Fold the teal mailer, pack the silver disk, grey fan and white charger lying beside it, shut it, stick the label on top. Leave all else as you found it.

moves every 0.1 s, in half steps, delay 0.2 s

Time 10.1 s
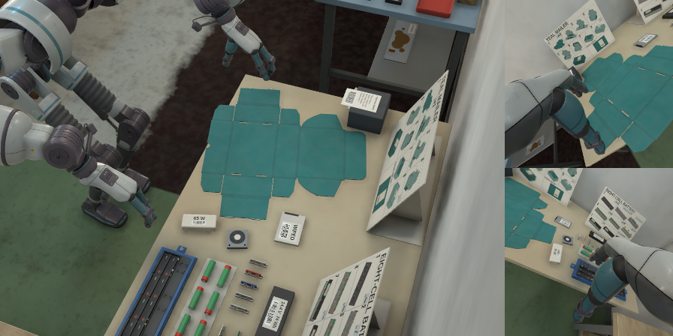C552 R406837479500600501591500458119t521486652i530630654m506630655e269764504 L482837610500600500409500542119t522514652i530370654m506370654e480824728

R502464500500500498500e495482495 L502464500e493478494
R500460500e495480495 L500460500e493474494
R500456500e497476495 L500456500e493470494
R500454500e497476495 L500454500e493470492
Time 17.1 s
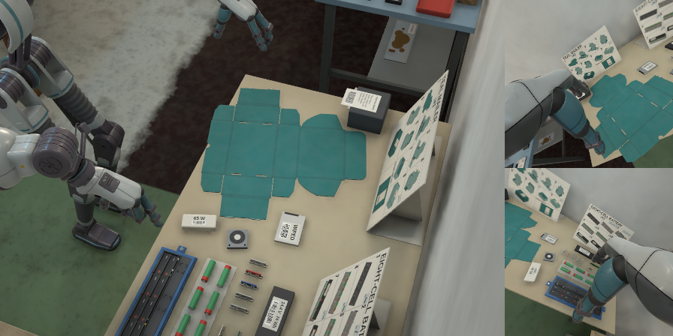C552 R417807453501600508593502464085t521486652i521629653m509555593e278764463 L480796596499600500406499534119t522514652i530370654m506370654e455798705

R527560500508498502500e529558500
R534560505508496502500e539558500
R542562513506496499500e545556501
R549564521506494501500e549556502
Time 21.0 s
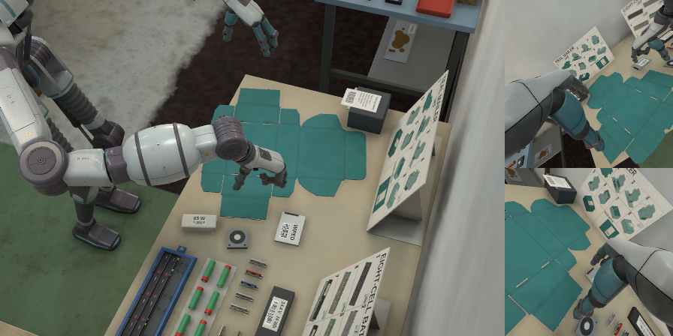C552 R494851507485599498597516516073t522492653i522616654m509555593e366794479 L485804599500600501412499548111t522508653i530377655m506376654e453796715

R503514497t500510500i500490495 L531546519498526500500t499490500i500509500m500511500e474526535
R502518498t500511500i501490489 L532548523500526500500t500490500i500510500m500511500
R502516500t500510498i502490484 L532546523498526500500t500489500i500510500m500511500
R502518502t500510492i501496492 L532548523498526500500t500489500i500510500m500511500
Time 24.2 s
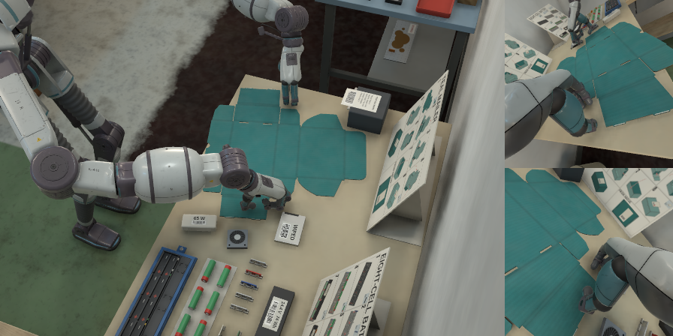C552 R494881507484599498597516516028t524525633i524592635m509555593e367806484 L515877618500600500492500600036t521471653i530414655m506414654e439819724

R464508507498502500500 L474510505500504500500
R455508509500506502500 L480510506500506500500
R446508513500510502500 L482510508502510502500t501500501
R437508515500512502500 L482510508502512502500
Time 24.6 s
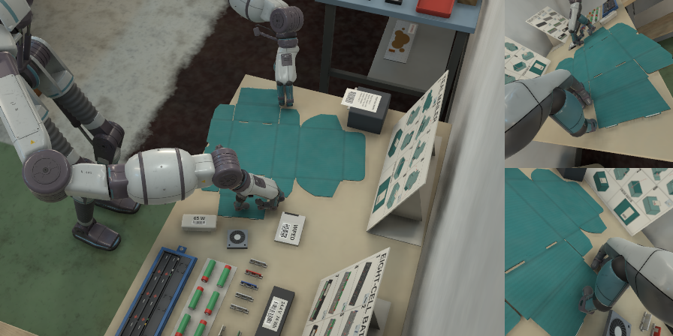C552 R489882508486599497598514515028t524525633i525592634m509555593e362807482 L511878619501600500494501600035t520470653i529414654m506414654e437820726

R430508520500512502500e445496472 L481510510500514500500t502501501
R426508523501514504500e444494474 L479510510500514500500
R423506525501514504500e443496478 L478512510502514502500t503503501
R423508525499514504500e443498480 L478512510502514502500t503504501i501500500
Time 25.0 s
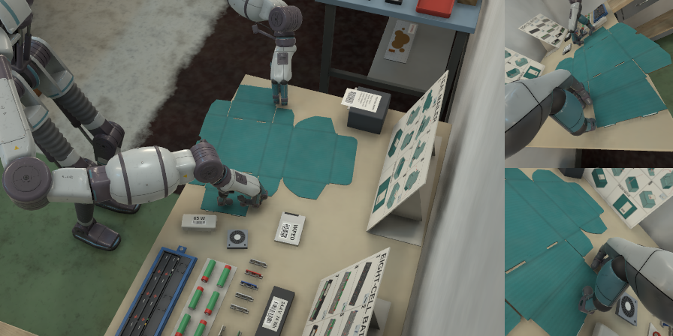C552 R475882512486599499599514506028t524525633i525592634m509555593e351807477 L508878620501600500502500600033t520468653i530414655m506414654e436820728

R428508523500512502500i499501502e448498483 L478512508500514502500t504504501
R434508523502512502500e454498486 L478512508500512502500t504504501
R444508521501510504500 L482512506502510502500t504504501
R456508515499508504500 L487512505500508502500
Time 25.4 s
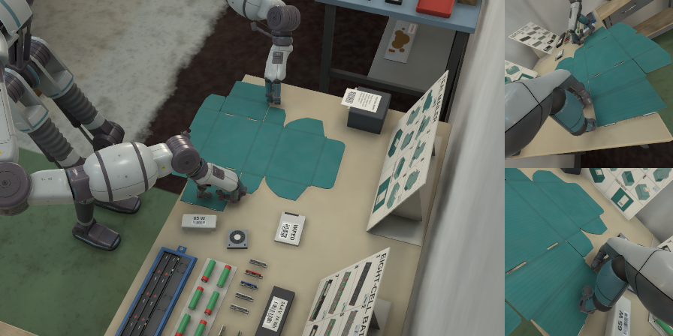C552 R460882517486599501599514496028t524525633i525592634m509555593e338807472 L503878622501600500512500599035t520469653i530414654m506414654e435820729

R474508509i500500502
L495512503500502502500t504503500
Li499499500
hold
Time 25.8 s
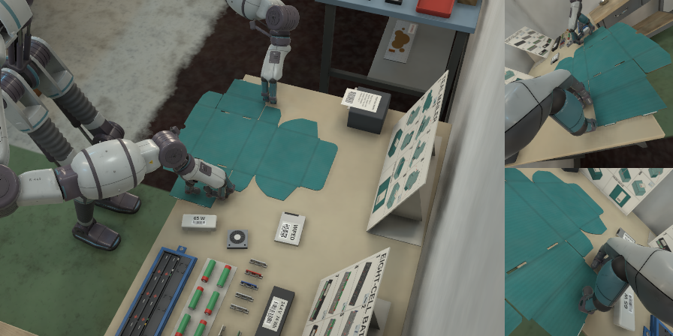C552 R453882520486599501599514491029t524525633i524593635m509555593e332806470 L501878622501600500517500599036t520470653i530414654m506414654e435820730

R498508500 L500508502t504502501
R500494500 L504494501t502501500
R509476498 L501476496500500500500t500495500i500503500m500501500
R538450496500504502500 L469460481500502500500t498499500i500501500m500500501
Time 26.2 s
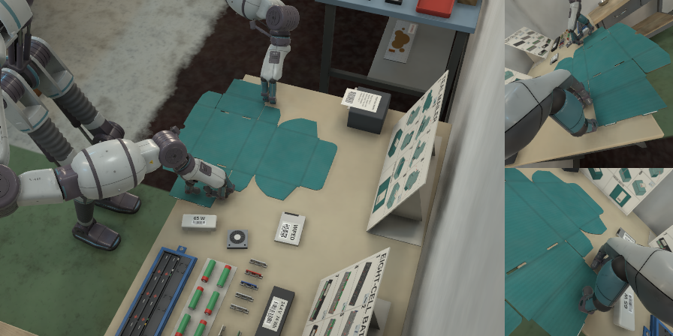C552 R453882520486599501599514491028t524525633i524592636m509555593e332806470 L501878622500600500518500598037t523471653i530414654m506414654e435820730

R564434495502508502500i500500499 L431458467500506500500t498499500m500500501e496488518
R580440497502508502500 L405476466500508500500i500498500e490494520
R592456499500508502500i500500499 L400490469500510500500m500500499e485502521
R599474505498508502500 L398500472500510502500
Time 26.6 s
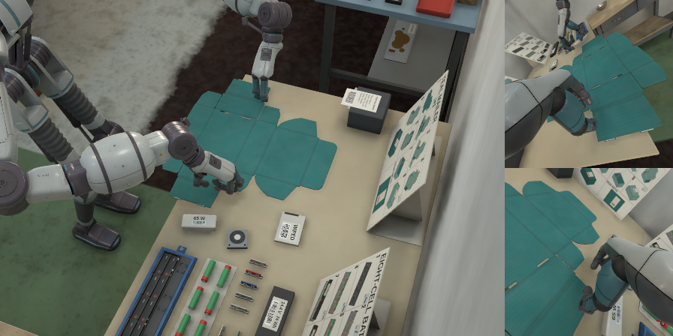C552 R462871519484599502598516488029t524525633i524592636m509555593e338805471 L492870618501600500520499598035t522470653i530415654m506414655e435818732

R603490508498508502500e594504540 L396502472500508502500
R605494508500508500500e592500546 L397502474500508502500
R605496508500508500500e589500552 L395502474500510502500
R602498509498508500500e588500556 L395502474498510502500
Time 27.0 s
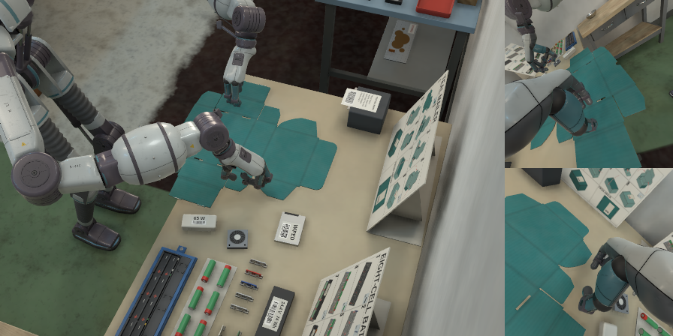C552 R483866520483598503597518482029t524525633i524592636m509555593e357805478 L470869611501600501526499596036t521470653i530414654m506414654e432819736

R602502509498508500500e588498560 L397508474498508502500
R603500514498508498500e588494566 L403526475500508502500
R602500520498508498500e587490574 L417540476500508502500
R597506533498508498500e587490580 L450540485
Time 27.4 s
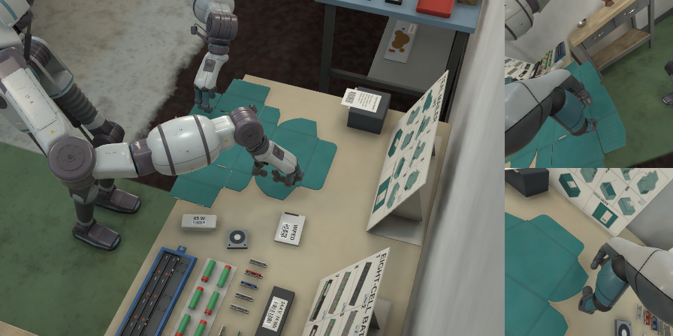C552 R505865522482598505595519477029t524525633i524592636m509555593e377804490 L447871606501600500533500595036t521470653i530414654m506414654e429822737

R592510546497508497500 L481530494
R588516560496508499500 L498524502
R580522564498508500500 L502520502
R567544561498508498500 L502514502m500500501
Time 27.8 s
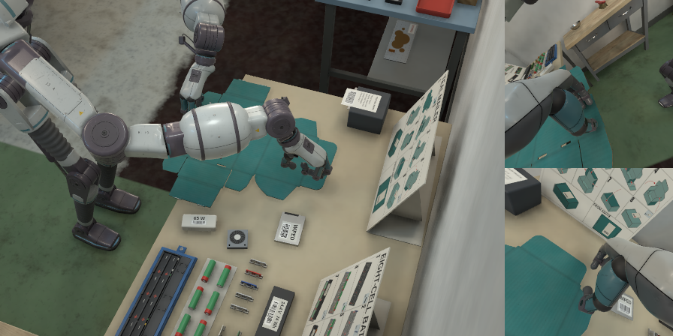C552 R526866529482598506594519471029t524525633i524592636m509555593e396802508 L438878603500600500535500594036t521470653i530414654m506414654e426827735

R551562550498508498500
R529562529499506506500
R508546510502502511500
R491524504504500511500
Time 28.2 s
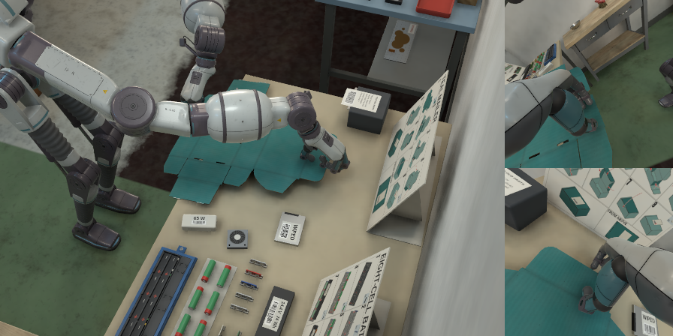C552 R539876542480598508592521466029t524525633i524592636m509555593e411801530 L438880603500600500535500594036t521470653i530414654m506414655e425828736

R478510506502500509500
R476500507503500507500
R478500506502500509500
R487500505t500499500i500498499
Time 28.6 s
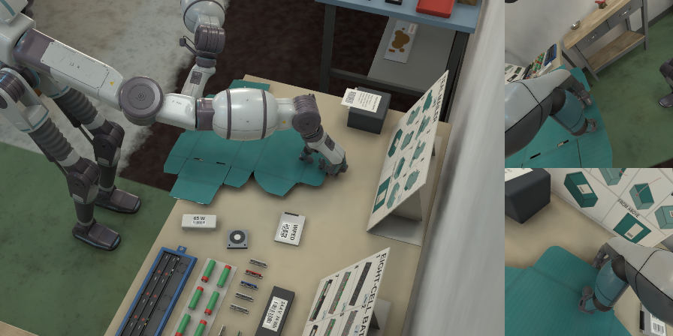C552 R536880543473596510590529466029t524525633i524593636m509555593e415800539 L438880603500600500535500594036t521470653i530414654m506414655e425828736

hold
Lm499498500
hold
L500498498
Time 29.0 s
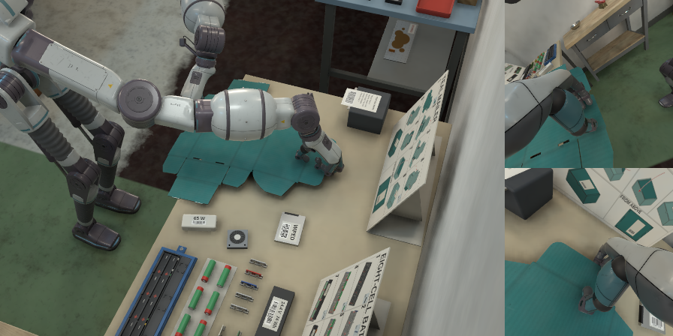C552 R534880544470595511589532467029t524524633i524593635m509555593e414801537 L438880603500600500535500594035t521470653i530414654m506414654e425828736

Rm500499500 L500486500
Ri500498499 L505472503500502500500m500499501
L528460522500504500500
L553456540500508500500
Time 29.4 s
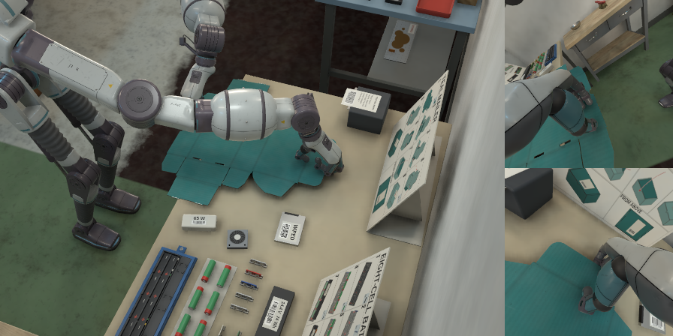C552 R534880544469595511589532467029t524524633i524592635m509554593e414801537 L439877604500600500536500593036t521470653i530414654m505413655e426827736

L574470548500510500500m501501499
Rm500501500 L586490549502510502500
L590500548502508502500m500501500
L590502548502508500500
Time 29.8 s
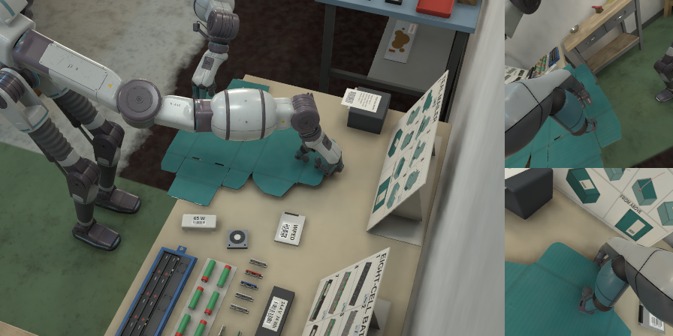C552 R534879544470595511589532467028t524524633i524592635m509554593e414801537 L450871612501600499541500591036t521470653i530414654m506413654e428821739

R500500500 L590500548500510498500
Rm500500501 L588502549500510498500
L581518550502510500500
L572534546502508500500
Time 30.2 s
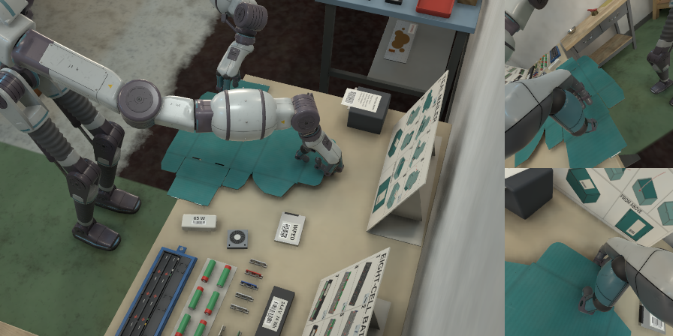C552 R534880544470595511589532467029t524524633i525592635m509554592e414801537 L470871622500600499547501588036t521470653i530414654m506414655e430817740

L543544528e506502491
R500494500 L514542509
R496456501499502494500e481492453 L500528500
R489418504497502487500 Lt498502501
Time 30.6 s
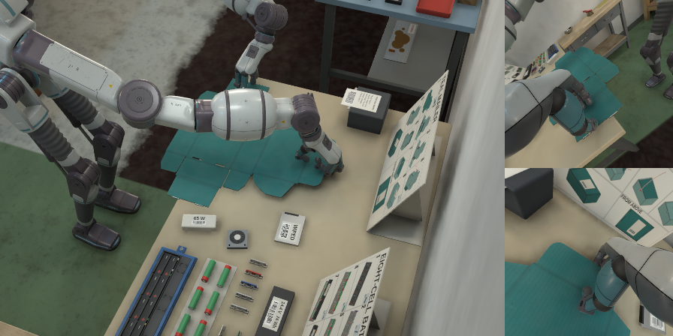C552 R534880544469595511589532467029t524524633i524592635m509554593e414801537 L482877630499600499551501586034t523468653i530414654m506414655e432817738

R480402508495500485500 Lt498503501
R471400512495498487500i500499500
R464402515497496487500e457484421 Li501500501m501499500
R457404518497494487500e457480425
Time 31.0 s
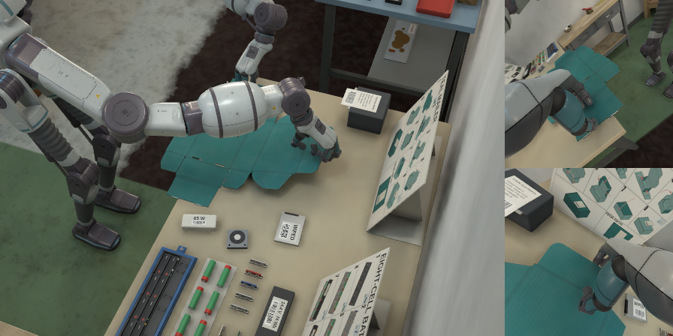C552 R530863545479597507591523465029t524524633i524592635m509554593e408800523 L482877629500600500551500586034t522469653i529414654m505415654e432817737

R447410519498492489500 Lt498503501
R440412522499492494500 Lt497503501
R433418525500492498500 L498528502500502500500i500499501m499500500
R428422530500492502500i500498499m499501501e472476457 Lt497504500
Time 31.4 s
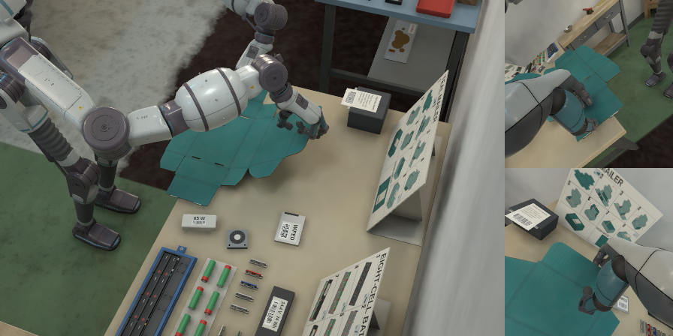C552 R520843549488599504594512469029t524524633i524593636m509554593e398797507 L482877629500600500551500586034t523469653i530415654m506414655e432817737

R424432531501492504500e472476459 L499528504i500498501
R418438532501492504500e471480463 L499528504t496504500
R413448535501492504500e469486465 Li501497501
R408456538501492504500i500497498e470490469
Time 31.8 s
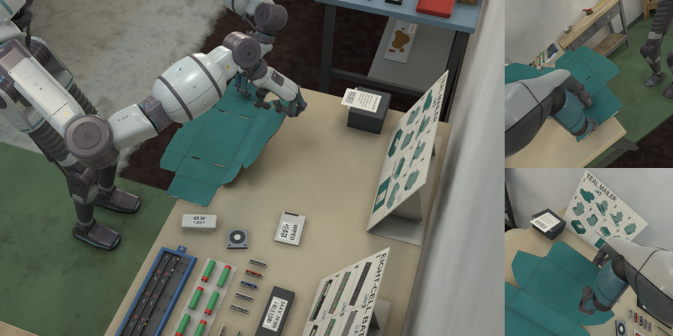C552 R503827554489599503596511474030t524524633i524593636m508555593e391793497 L482877629500600500551501586035t522470653i529415655m505414655e432817737

R406466537501492504500i501497498m501500500e469494471 Li501496501
R404476539501492504500e467498473
R402486538501492504500e469502475 Lt496504501
R400496538501492504500i500499500e468506477
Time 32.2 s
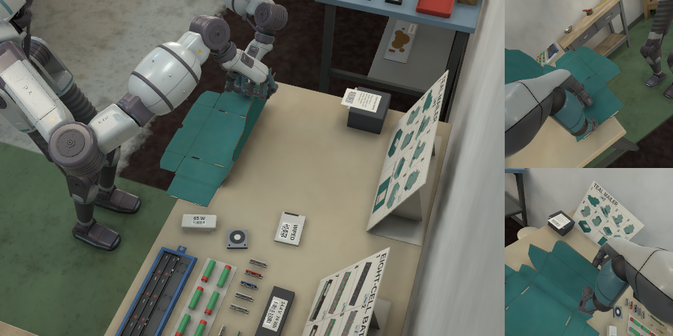C552 R483818562489599502597511479029t524524633i525591634m508555593e383791490 L482877629500600499551501586035t522470653i530415655m505414655e432817737

R400508536501486506500e464510476 Lt495505501
R402514536501478504500i500499501m500499500e460510475 Li501496501
R403526533501474504500i500500501e452514474 Li501495500
R404536531501470504500e450518475
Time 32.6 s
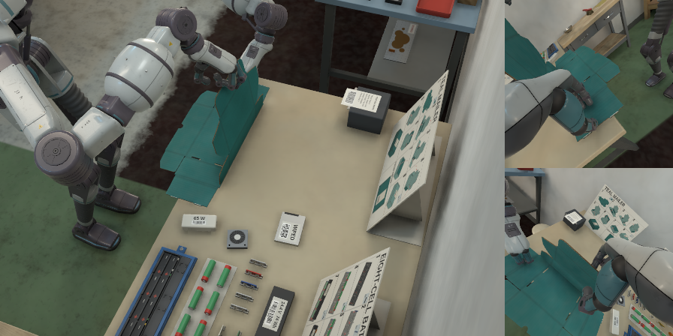C552 R458818571488599501599512490028t524524633i525591634m509555593e373793483 L482877629500600500551500586034t522469653i530415655m505414655e432817737

R410544528501468504500e448520477
R415554527501468504500e445524478 Lt495507501
R421562524500468502500e443526480
R426572523500468502500i499500500e443528482
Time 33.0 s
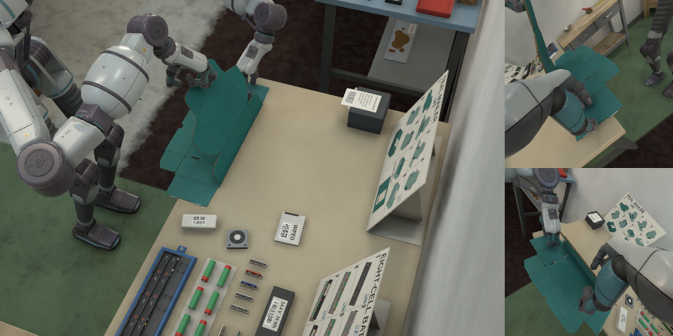C552 R440825576487599498599513510028t524524633i525591635m509554593e365796479 L482877630500600500551499586035t522469653i530413654m505414654e432817737

R432580522502474502500i499501500 Lt495508500m501500500
R443574517502482502500 Li500497501
R484524501502494502500
R527468481502506502500 Lt497505501
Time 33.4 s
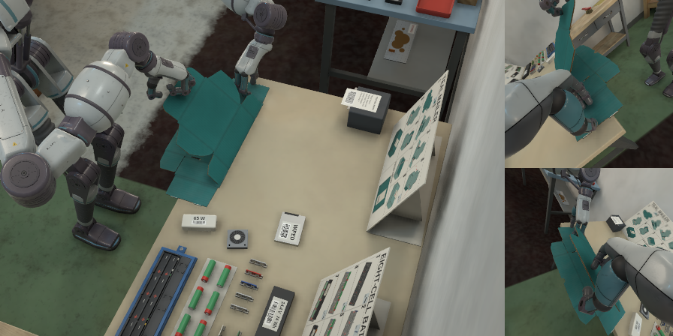C552 R423840581487599495595513530029t524524633i525592635m509554593e353802475 L482877630500600500551499586035t522469653i530414654m506414654e432817737

R546442465500514502500 Lt500496500i500500501m500502500
R546446457500520502500 Lt501490498i500504499m500504499
R544452448500522500500 Lt501487498i500507499m500504499
R541458443500520500500e493466484 Lt501490498i500507499
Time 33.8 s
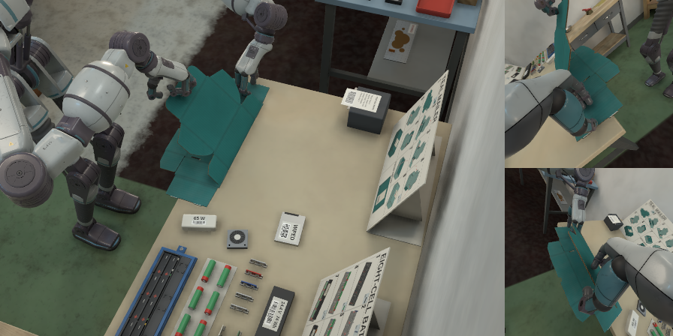C552 R427834576487599496596514525029t524524633i524592635m509554593e351800474 L482877630500600500551500586034t521469653i530413654m506415654e432817737

R536464436500520500500i500500501 Lt500495499i500505499m500499500
R533468433500518500500 Lt500502501i500503500
R522476437500514500500 Lt499505501i500502500m499498500
R511482441500510500500i500499500 Lt499506502i500501501
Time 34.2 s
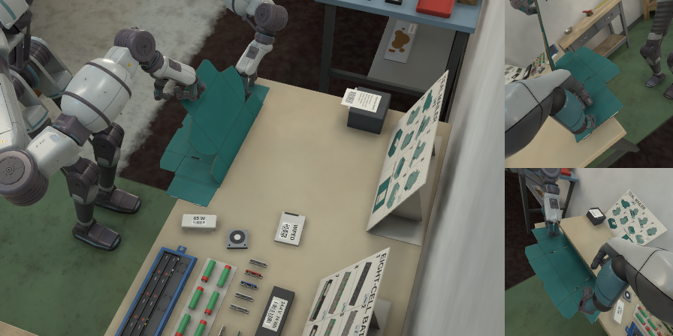C552 R435825563486599499599514510029t524524633i524593635m509554593e350794471 L482877629499600499552501586023t522460651i530415653m506417654e432817737

R504486444500508500500 Lt499507502i500500501m500498501
R497486448i500499499 Lt499508502
R474488470498498502500i500500499
R449494497498490502500
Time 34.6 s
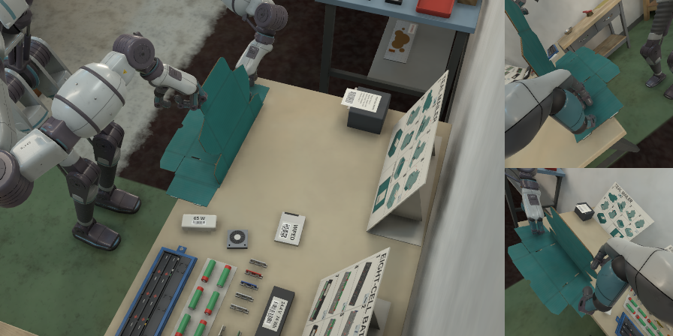C552 R436821551487599500599513503029t524524633i524592636m509554593e342789467 L482877629499600499552502586024t522460651i530416654m506415654e432817737

R439508528500482502500 Lt499508501
R440522551499478506500e488500498
R450538561498478508500 Lt499508502i500499501
R463550560498478508500
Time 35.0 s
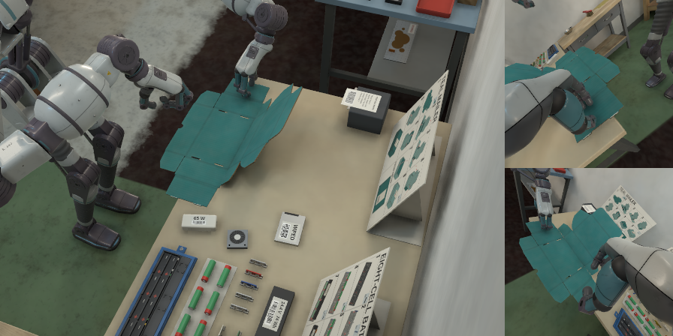C552 R425820552486599498598514512029t524524633i524592635m509554593e333787464 L482877629499600499552501586026t522462651i530416654m506415654e432817737

R472566555498478508500
R479574549498478508500
R486578546501478506500
R488572545501480506500
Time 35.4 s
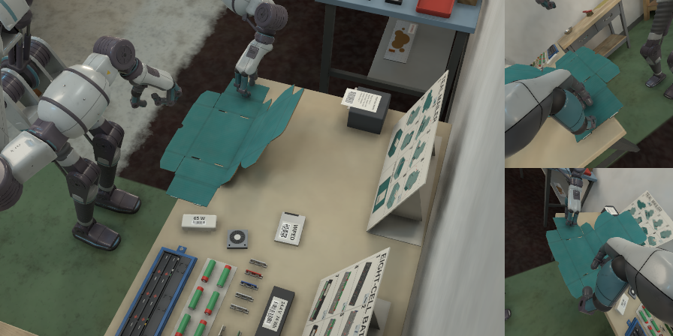C552 R416832564482598493594519527029t524524633i524592635m509554593e336792466 L482877629499600499552501586027t522463652i530416654m506415655e432817737

R494548529499488504500
hold
hold
hold
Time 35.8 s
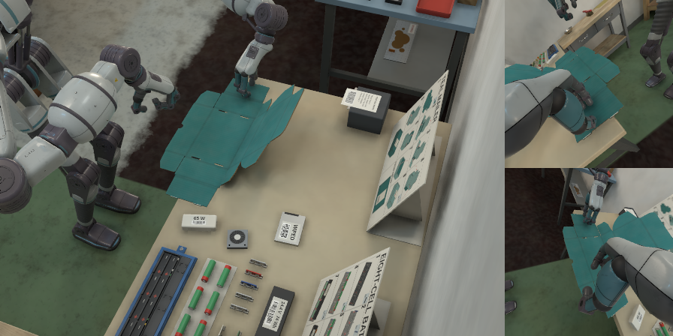C552 R413844571479597490590523538029t524524633i524592635m509554593e339800470 L482877629499600499552501586027t522463652i530416654m506415655e432817737

hold
hold
R506502501
R508504502
hold
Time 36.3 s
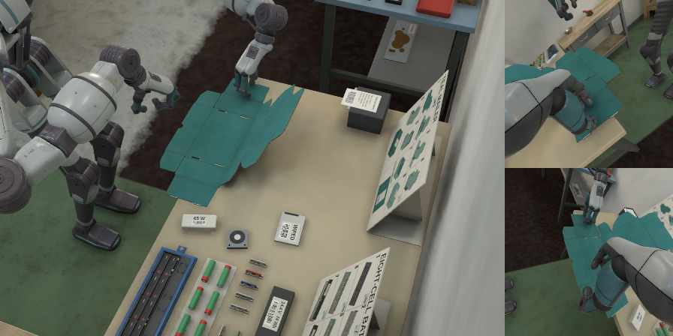C552 R413844571480597491590522538029t524524633i524592635m509554593e339800470 L482877629499600499552501586027t522463652i530416654m506415655e432817737

hold
hold
R495540505504504493500e472512496 L501498504t499507501i500498500m500499500
R483580511505508485500e444530496 L498474498502498498500t499511501i500495500m500496500
R475598513506510481500 L486466458499492496500t500512501i500491500m500492500
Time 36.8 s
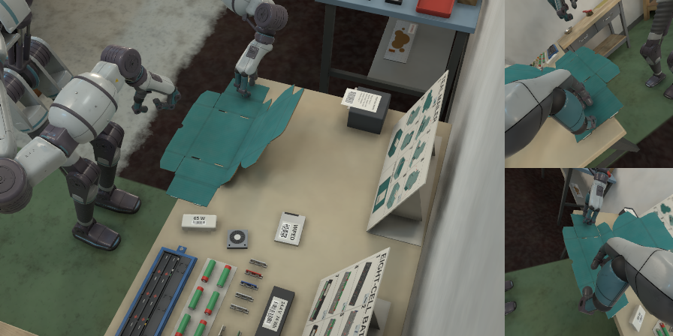C552 R414844571480598491590521538029t524524633i524592635m509554593e338801470 L482877629499600499552501586028t522464652i530415654m506415655e432817737

R473594513508510479500 L472472418497486493500t500511500i500490500m500491500
R471598512508510479500 L464486400497484493500m500493500
R477594511507510479500 L468488399495484493500
R496572511504516472500 L468496401495484495500
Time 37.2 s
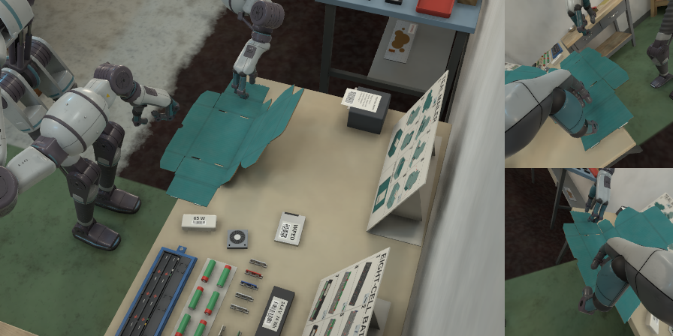C552 R410862574491600496594510532029t524524633i524592635m509554593e327808470 L480872621502600499547500588050t521477653i530407655m506407655e433817735

R514546509503524466500 L467506403495482495500e510522455
R523530507502526464500 L468520409495482493500
R523528505502528464500e463560537 L470536422495484493500
R523530507502528464500 L479550455
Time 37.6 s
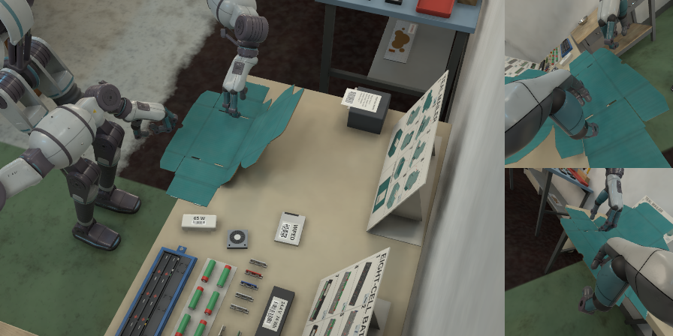C552 R411877577513599500598487518029t524524633i524592635m509554593e312822476 L473871597507600497534500594056t521480653i530404654m506404655e436823723

R523530507502528464500 L493548484
R521530507500528463500 L500532500
R521532507500528463500
R533526501501524467500 L501528504
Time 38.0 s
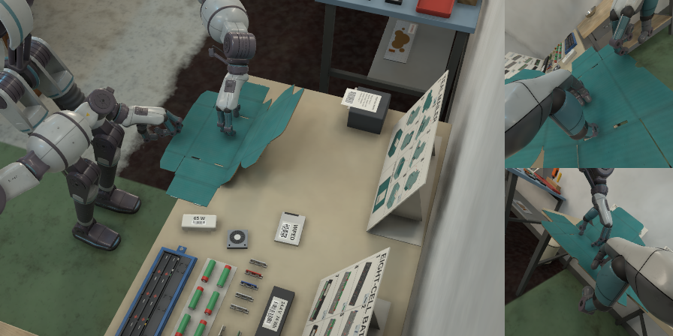C552 R417882577534594497594466500029t524524633i524592635m509554593e307832483 L469877588509599496528501596057t521481653i530404654m506403655e435827719

R543516491499518475500e500542539 L503528505500500500500t501499501i500499501
R555508481499510485500e521520519
R560498478e530506502
R540474486501502504500e530494492
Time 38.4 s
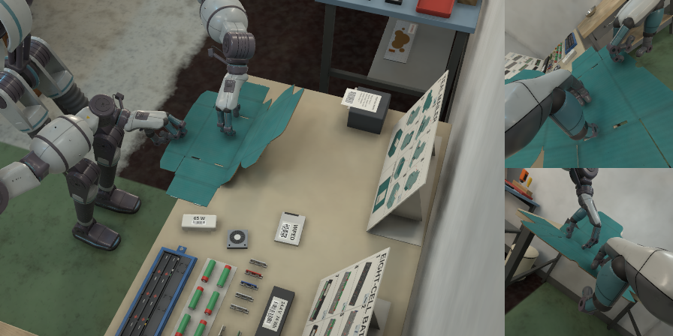C552 R423886577553584490583446485029t524524633i524592635m509554593e303844494 L469877589510599496528501596056t521481653i530404654m506403655e435827719

R516452493502500509500e525486487
R511442496502500511500e528484483 Lt502499500
R518444494501500513500t500501500e538484486
R533446489503500515500
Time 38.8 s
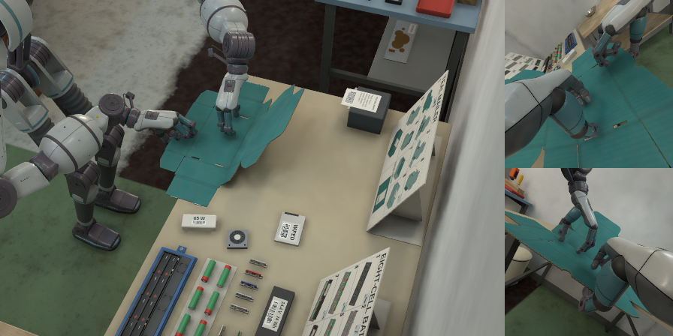C552 R431881574552585489583447483029t524523633i525592635m509554593e309844493 L469877589510599496528501596056t521481653i530404655m506403655e435827719

R542452484503500513500 Li501498500
R551462482502500509500t500503498
R556470479
R560482478499500496500e532490495
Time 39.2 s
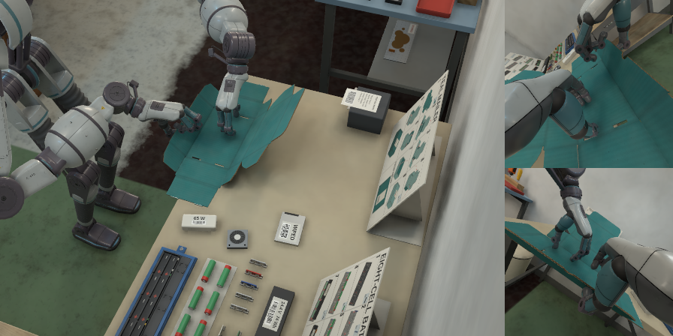C552 R436870572545589491587454482030t524523635i525592635m509554593e317840490 L469877589510599496528501596056t521480653i530404655m506403655e435827719

R562494476498500489500t500503498e521494498 L499528504500500502500
R558510476497500485500e511502504
R547516479497500487500t499502498 Li501499501
R504508499500500500500
